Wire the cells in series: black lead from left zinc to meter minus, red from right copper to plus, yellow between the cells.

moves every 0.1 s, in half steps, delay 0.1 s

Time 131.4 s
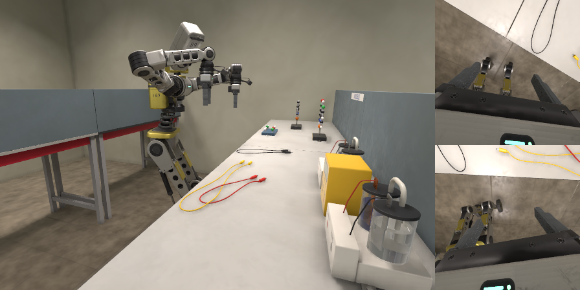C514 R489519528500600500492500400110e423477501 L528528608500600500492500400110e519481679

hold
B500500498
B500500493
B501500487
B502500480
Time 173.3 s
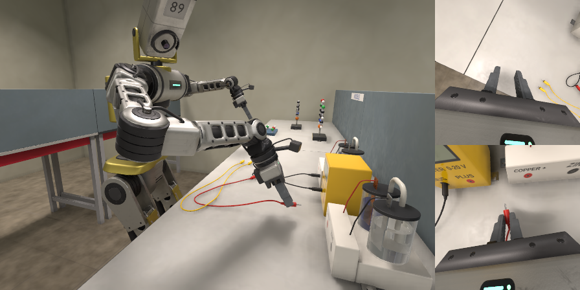C514 R550576392548587489478501403011e466521354 L547540570550586495490500400032e454502602

R523510467500514500500
R518508486
R513504496
R506504499
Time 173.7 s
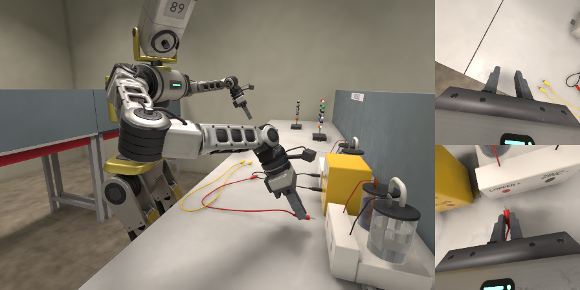C514 R555579382546587483465501406011e468521355 L547540570550586495490500400032e454502602

R504502501
hold
hold
hold
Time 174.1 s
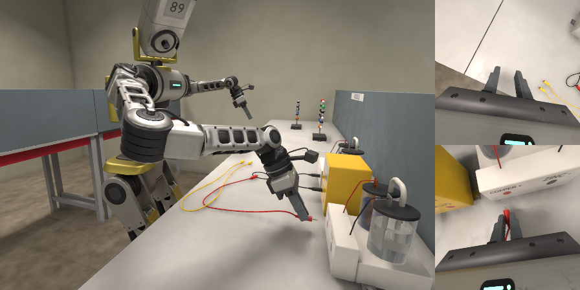C514 R556579382547587483465501406011e468522356 L547540570550586495490500400032e454502602

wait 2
R507500491
R515500482498500500500
R517500480
R514500486
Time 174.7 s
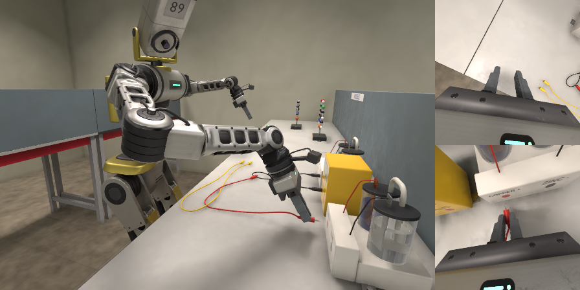C514 R558579380547587483465500406011e469521356 L547540570550586495490500400032e454502602

R511500492
R511500496
R513500496
R515500494
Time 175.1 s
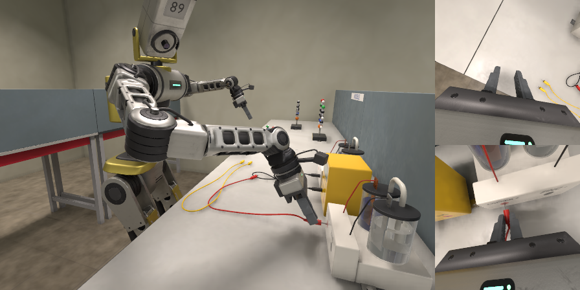C514 R560579378547587483465500406011e470521356 L547540570550586495490500400032e454502602

R519498493
R524498489
R528496490
R532496487
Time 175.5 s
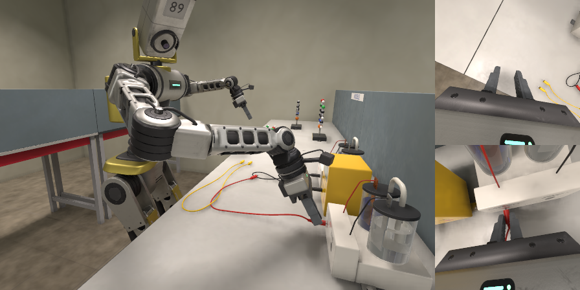C514 R562579377545587483465500406011e472521358 L547540570550586495490500400032e454502602

R526496490
hold
R513498494
R505500497
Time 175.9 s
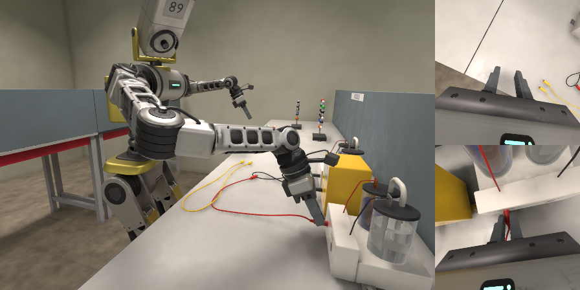C514 R564579377544588483465499406011e474521359 L547540570550586495490500400032e454502602

R502500498
hold
hold
R500500500500500500500
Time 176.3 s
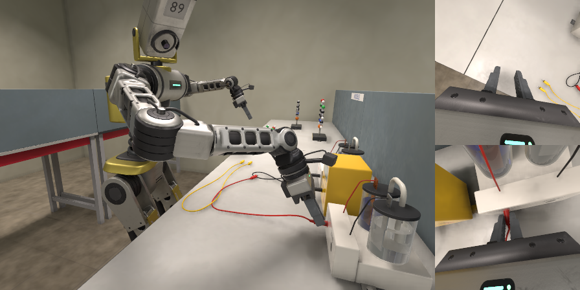C514 R564579377546587483465500406011e473521358 L547540570550586495490500400032e454502602

hold
hold
hold
R500500500500500500521
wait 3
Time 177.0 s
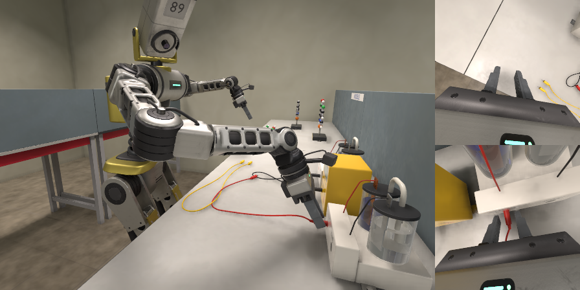C514 R564579377546587483465500406032e473521358 L547540570550586495490500400032e454502602

hold
R492486503
R478470509498500498500
R466458536498488498500
R456456568500472500500
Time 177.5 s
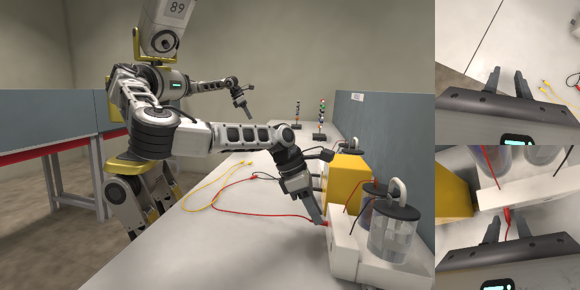C514 R562576377546587482465500406032e471520356 L547540570550586495490500400032e454502602

R457468597500460500500
R463490614500456500500
R470504625500456500500
R469506627500456500500
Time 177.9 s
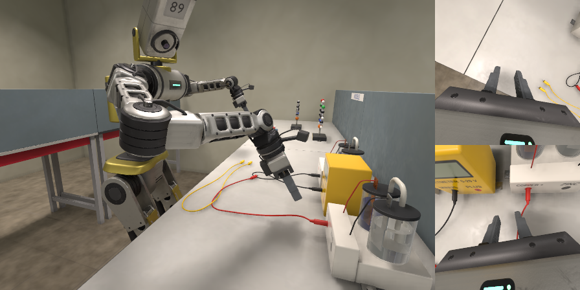C514 R553570396550586495491499400032e469519355 L547540570550586495490500400032e454502602

R470506625500456500500
R468506625500456500500
R470506625500456500500
R468506625500456500500
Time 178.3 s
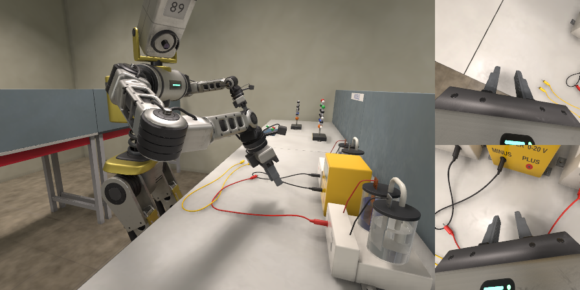C514 R546571423549586511523499403032e476522360 L547540570550586495490500400032e454502602

R468504625502456500500
R466504622502456500500
R470508611500460500500
R474512597500464500500
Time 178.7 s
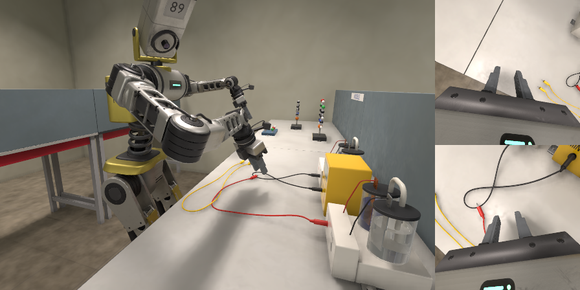C514 R539572450543586526553499415032e486526370 L547540570550586495490500400032e454502602

R482518568500474500500
R491522537500486500500
R494520513502494500500
R499512504
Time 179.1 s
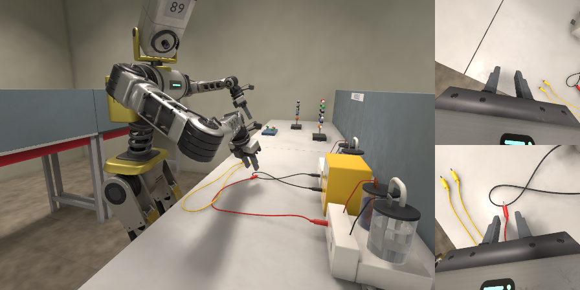C514 R535576466537586534569498428032e492529378 L547540570550586495490500400032e454502602

R500506500500500500500
R500504500
hold
hold
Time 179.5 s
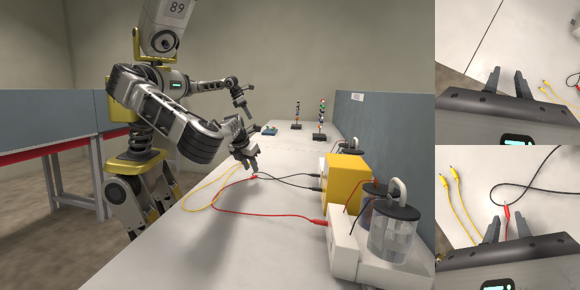C514 R535578466537586535570499428032e491530379 L547540570550586495490500400032e454502602

hold
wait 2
R507514509500500502496
R514528516
R514534516
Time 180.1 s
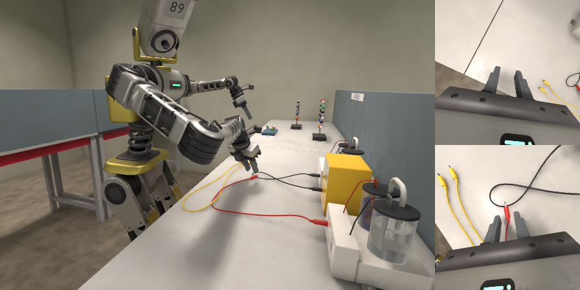C514 R536580467536587534570499428028e492530380 L547540570550586495490500400032e454502602

R509532509
R503526505
R502518502
hold
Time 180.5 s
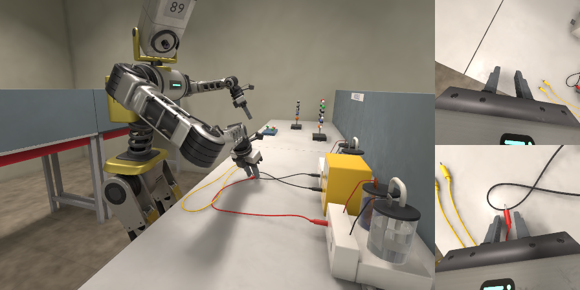C514 R537586469536587534570500428028e492533383 L547540570550586495490500400032e454502602

R500502500
R500500500502498502472
hold
R500498500500500500500
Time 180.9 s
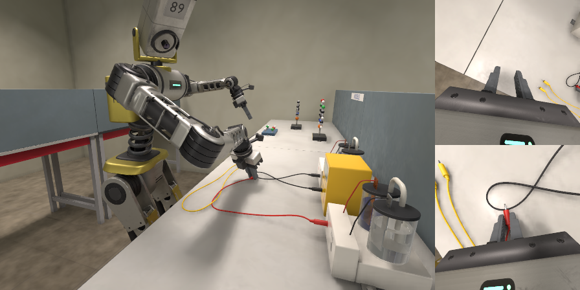C514 R538587469535587535570500429011e492533383 L547540570550586495490500400032e454502602

hold
hold
hold
R503476496500508500500
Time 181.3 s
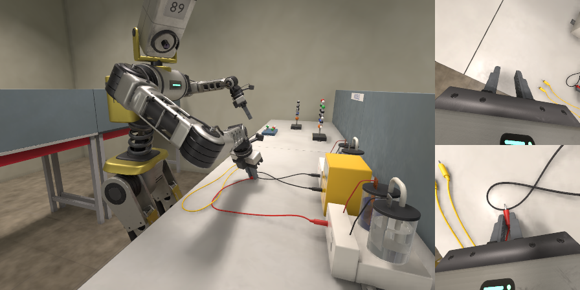C514 R537586469535587535570500429011e492533383 L547540570550586495490500400032e454502602

R506452487500518500500
R523446451500538500500
R543456413500556500500
R555476385500566500500
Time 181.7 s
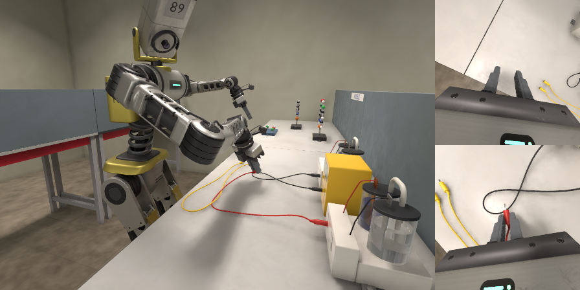C514 R541577462542587527554500416011e492531381 L547540570550586495490500400032e454502602

R559494373500570500500e473500466
R559502371500570500500
R557504373498570500500
R558504377498566500500
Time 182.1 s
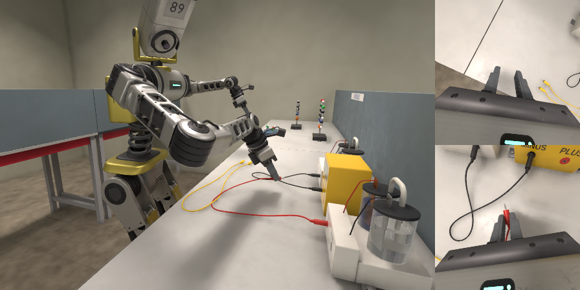C514 R553576435549587503506501400011e487529373 L547540570550586495490500400032e454502602

R556508391498560500500
R548510422500544500500
R536512459500526500500
R525510483
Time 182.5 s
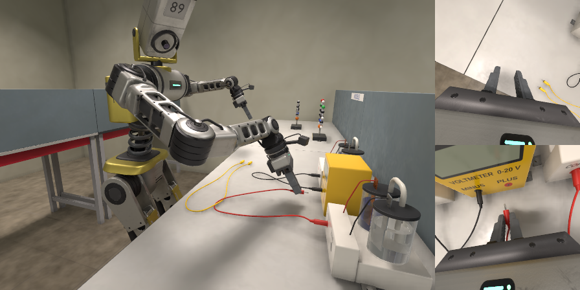C514 R564578415546587484467500406011e487528373 L547540570550586495490500400032e454502602

R515506494
R508504497
hold
hold
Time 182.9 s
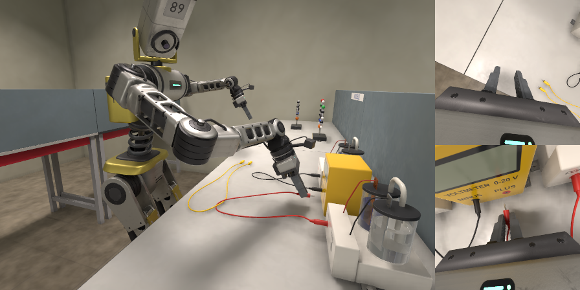C514 R567579413546587483465500406011e489529374 L547540570550586495490500400032e454502602

R500500500
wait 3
R509500491
R517502482500502498500
R519502483
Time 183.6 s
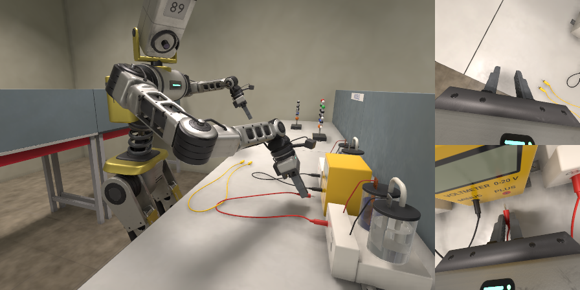C514 R568579413546587483465500406011e489528374 L547540570550586495490500400032e454502602

R514502486
R513498492
R513498494
R513500496
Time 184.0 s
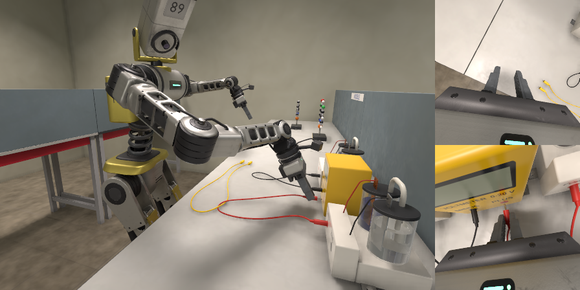C514 R571579410547587483464500407011e489528375 L547540570550586495490500400032e454502602

R515500496
R519498493
R524496489
R528496490
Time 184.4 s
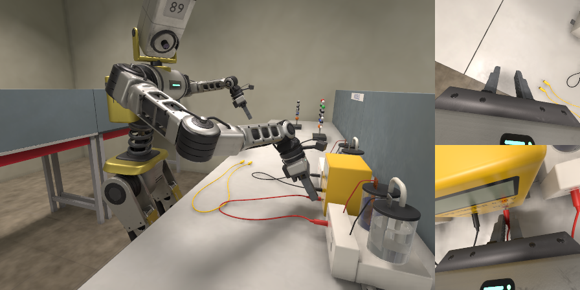C514 R574579409546587483464500407011e490527376 L547540570550586495490500400032e454502602

R532496487
R528496488
hold
R515498494
